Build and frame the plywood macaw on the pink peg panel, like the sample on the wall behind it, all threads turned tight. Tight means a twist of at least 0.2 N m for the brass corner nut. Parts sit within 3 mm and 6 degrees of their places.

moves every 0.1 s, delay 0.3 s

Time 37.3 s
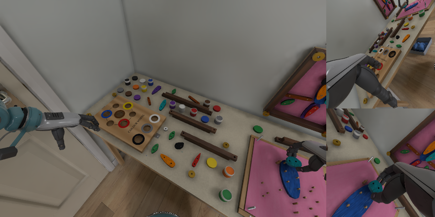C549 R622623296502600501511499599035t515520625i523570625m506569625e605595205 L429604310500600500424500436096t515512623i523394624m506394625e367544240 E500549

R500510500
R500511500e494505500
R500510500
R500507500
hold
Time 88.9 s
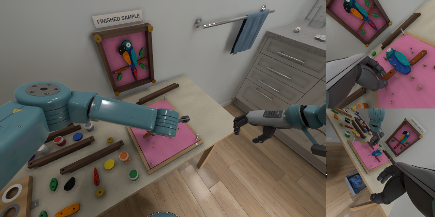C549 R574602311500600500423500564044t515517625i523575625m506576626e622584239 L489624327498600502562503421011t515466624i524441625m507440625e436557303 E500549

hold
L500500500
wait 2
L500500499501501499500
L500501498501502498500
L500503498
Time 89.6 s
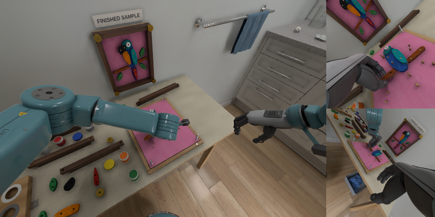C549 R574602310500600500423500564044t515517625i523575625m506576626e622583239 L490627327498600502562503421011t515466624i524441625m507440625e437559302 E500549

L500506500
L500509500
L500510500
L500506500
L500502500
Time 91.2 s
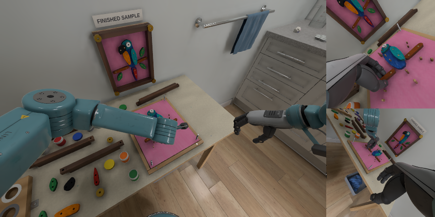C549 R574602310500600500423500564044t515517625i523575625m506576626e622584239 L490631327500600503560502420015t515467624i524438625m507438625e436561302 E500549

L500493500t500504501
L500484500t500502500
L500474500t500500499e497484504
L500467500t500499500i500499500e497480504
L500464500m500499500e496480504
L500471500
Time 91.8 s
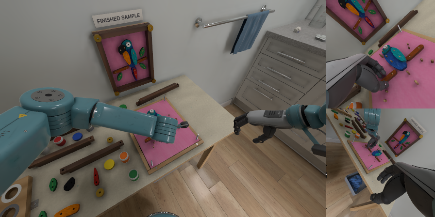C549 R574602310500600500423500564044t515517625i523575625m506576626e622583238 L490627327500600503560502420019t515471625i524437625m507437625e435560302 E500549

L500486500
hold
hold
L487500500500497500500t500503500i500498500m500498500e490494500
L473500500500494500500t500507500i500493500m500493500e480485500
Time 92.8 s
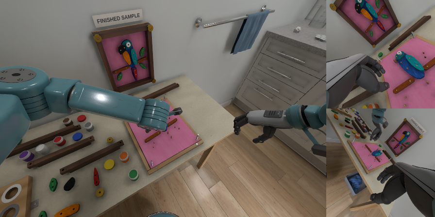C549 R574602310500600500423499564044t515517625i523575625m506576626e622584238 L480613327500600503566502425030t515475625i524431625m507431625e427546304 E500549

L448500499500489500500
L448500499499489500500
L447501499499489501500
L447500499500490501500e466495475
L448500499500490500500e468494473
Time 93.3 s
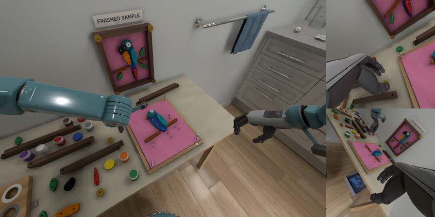C549 R574602310500600500423499564044t515517625i523575625m506576626e622584238 L452613326500600502579501439033t515477625i524429625m507429625e405543296 E500549

L448499500500489500500e470496472
L448500499500489500500e474498472
L448501499500489500500e477499472
L448500500500489500500
L447500499499490500500
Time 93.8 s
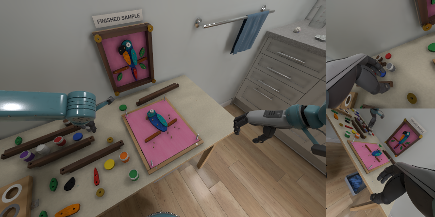C549 R574602311500600500423499564044t515517625i523575625m506576626e622584239 L424613326500600501590501456033t515477625i524429625m507429625e387541282 E500549

L447500499499490500500
L448500499500489500500
L448500499500489501500
L448500499500489501500
L448500500500489500500
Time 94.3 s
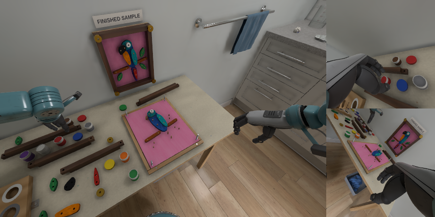C549 R574602311500600500423499564044t515517625i523575625m506576626e622584238 L396614325500600500597500474033t515477625i524429625m507429625e376541267 E500549

L448500500500490500500
L447501499500490500500
L447501499501489500500
L448503499501489501500e500499501
L451509499500490501500e503499508
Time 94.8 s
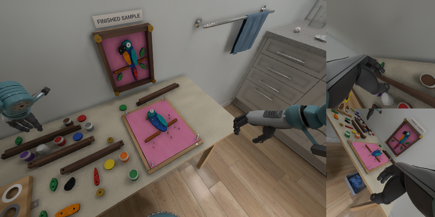C549 R574602311500600500423499564044t515517625i523575625m506576626e622584238 L369614325501600500600499494033t515477625i524429625m507429625e371541258 E500549

L456515500500491501500e505504511
L470520500500494500500
L484521500500497500500
L494514500
hold
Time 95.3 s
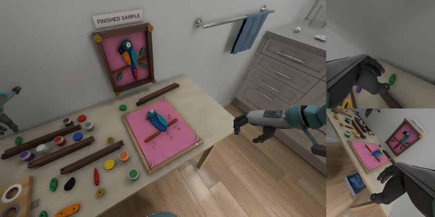C549 R574602311500600501423499564044t515517625i523575625m506576626e622584239 L342617324501600500599499513033t515477625i524429625m507429625e372542260 E500549

hold
hold
L500509500500500501500
L500517499
L500521500
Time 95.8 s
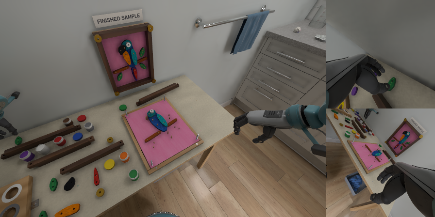C549 R574602310500600500423500564044t515517625i523575625m506576626e622584239 L338623324501600500599499515033t515477625i524429625m507429625e373544262 E500549

L500520500
L500517500
L500513500
L500508500
L500505500
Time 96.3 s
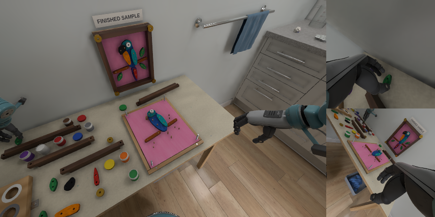C549 R574602310500600500423500564044t515517625i523575625m506576626e622584239 L338632324500600500599500515033t515477625i524429625m507429625e375548265 E500549

hold
L500502500
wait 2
Lt500494500i500505500m500505500
hold
Li499506500m500505500
L499502500500500501500t501494500i499505500m500505500
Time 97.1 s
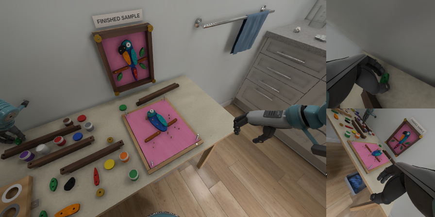C549 R574602310500600500423499564044t515517625i523575625m506576626e622584239 L338635324500600500599500515033t515477624i524429625m507429625e376550266 E500549

Lt501495499i499502500m499502500
Lt501494498i500502499m499502499
L499502499t501494498i500502499m500502499
L500499499
L500495499t500496500
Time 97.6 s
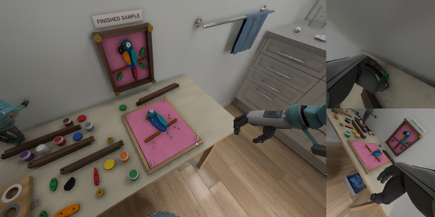C549 R574602310500600500423499564044t515517625i523575625m506576626e622584239 L338635325500600500599500515021t515473625i523437626m507436625e376550266 E500549

L500490500
L500484500
L499478500
L500480500
hold
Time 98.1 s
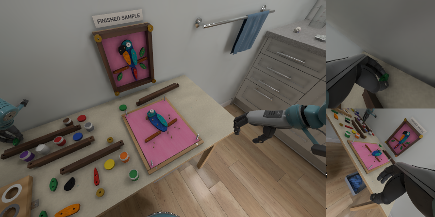C549 R574602310500600500423500564044t515517625i523575625m506576626e622584238 L338633324499600500599501515019t515471624i524437625m507436625e375549265 E500549

L500498500
hold
hold
L503487501500501500500
L508474501500503500500
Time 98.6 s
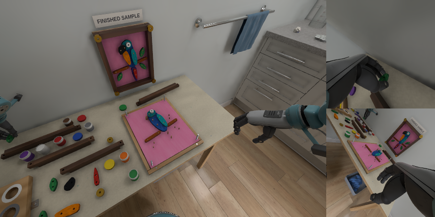C549 R574602310500600500423500564044t515517625i523575625m506576626e622584238 L338626324499600500599501515019t515470624i524437625m507436625e373546262 E500549

L523470501501509500500e492484484
L539475502501515500500e492487482
L549484503500519500500
L552494504500520500500
L554498504500521500500
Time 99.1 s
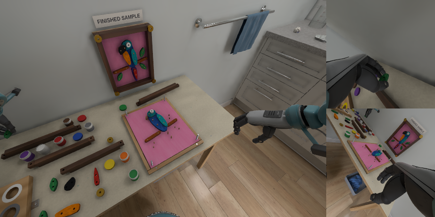C549 R574602311500600500423500564044t515517625i523575625m506576626e622584239 L344617325499600501600501506019t515470624i524437625m507436625e371543258 E500549

L554500503500521500500
L554500504501520500500
L554501504501520500500
L555500504500521499500e504499511
L554500504500521499500e505497514
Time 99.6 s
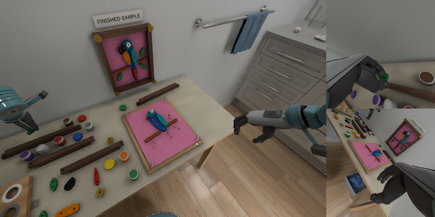C549 R574602311500600500423500564044t515517625i523575625m506576626e622584239 L372613327499600502595502469019t515470624i524437625m507436625e370541254 E500549

L554500504500521500500e506498516
L554500504501521500500e508501518
L554500503500520499500e510500521
L554500503500520499500e512500523
L554500504501521500500t501496499e514501524
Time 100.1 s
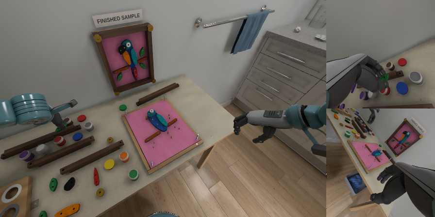C549 R574602310500600500423500564044t515517625i523575625m506576626e622584239 L401613329499600503577503436019t515470624i524437625m507436625e372541260 E500549

L554500504501521500500e516501525
L554500504500521499500e517500525
L554500504500521499500e519501525
L553500504500520499500e521501525
L554500504501520499500e523501525
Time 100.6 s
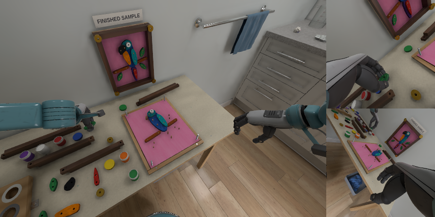C549 R574602311500600500423500564044t515517625i523575625m506576626e622584239 L430613331501600505548504412018t515470624i524437625m507436625e379541273 E500549

L554500504501521499500e525501524
L554500504500521499500e526501523
L553500504500521499500e528500522
L553500504501521499500e530500521
L554499504501521499500e532499520
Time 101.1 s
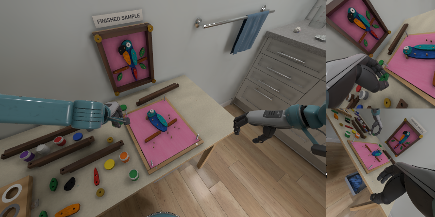C549 R574602311500600500423500564044t515517625i523575625m506576626e622584239 L459613333504600504511504401018t515470624i524437625m507436625e391542286 E500549

L554499504500520499500
L554499504500520499500
L554500504500521499500
L553502504501521499500e537499513
L552505504501520499500e540499512
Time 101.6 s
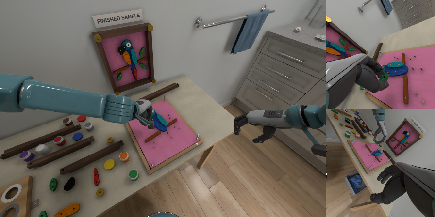C549 R574602310500600500423500564044t515517625i523575625m506576626e622584239 L487613335506600503474504404018t515470624i524437625m507436625e408541297 E500549

L548515504500518500500
L540525503500515500500
L524528502500510499500
L509525500
L501517500
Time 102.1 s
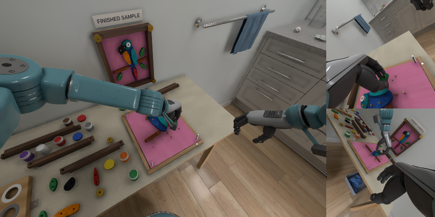C549 R574602310500600500423500564044t515517625i523575625m506576626e622584239 L514617337506600500442504419018t515470624i524437625m507436625e428542304 E500549

L500509500
hold
hold
hold
L501502501501497505500
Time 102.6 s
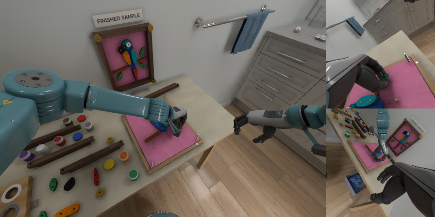C549 R574602310500600500423500564044t515517625i523575625m506576626e622583239 L519626337507600500437505423018t515470624i524437625m507436625e434550304 E500549

L502503503502494508500
L503504502501495506500
L501506501e508500500
L500509500
L500510501
L500507500
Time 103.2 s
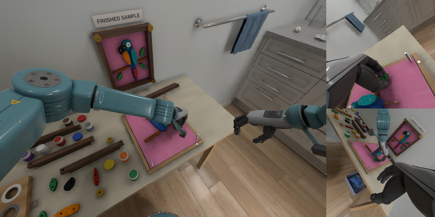C549 R574602310500600500423500564044t515517625i523575625m506576626e622584239 L519627338500600502441501419018t515470624i524437625m507436625e438550305 E500549

hold
hold
Lt501497499i500501500
Lt500499500m500501500
Lt500501500i500499500m500499500
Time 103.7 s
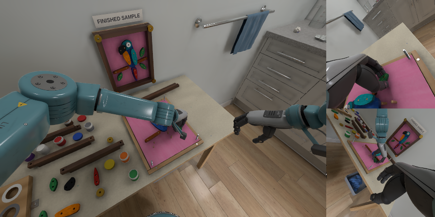C549 R574602310500600500423500564044t515517625i523575625m506576626e622584239 L519631338499600502441501419018t515470624i524437625m507437625e440552304 E500549

Lt500502500i500499500
Lt500503500i500498500m500498500
Lt500503500i500497500m500497500
Lt500504500m500497500
hold
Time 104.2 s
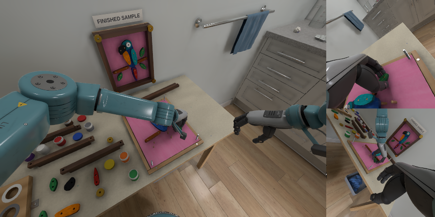C549 R574602310500600500423500564044t515517625i523575625m506576626e622584239 L519631338499600502442501419020t515471624i524436625m507436625e440552304 E500549

L499500500t500504501
L500494500
L500485500t500503501
L498472500t500501500i500499500
L493463499500498500500t500499500m500499500e491473503
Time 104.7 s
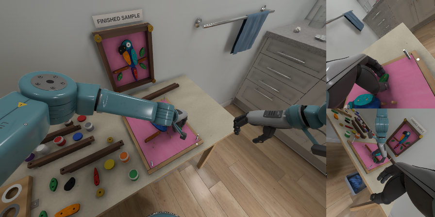C549 R574602310500600500423500564044t515517625i523575625m506576626e622584239 L519631338499600502441501419026t515474624i524433625m507432625e440552304 E500549

L479465497500492500500i500499500
L463475494500485500500
L454486492500482500500
L451494492499482500500e467494493
L451499492499481500500e467496491
